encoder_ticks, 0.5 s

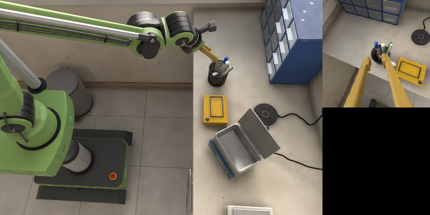R joints -16 15 120 10 58 160, 774 245 213, 46 29 -84, 53 -85 0, 28. Torso joints 216. Camera 672 -347 1000, -8 42 -90, 100 6 -7
1869,2220,3410,2164,2704,3873,28,216

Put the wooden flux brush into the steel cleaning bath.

1866,2293,3468,2162,2704,3876,28,216
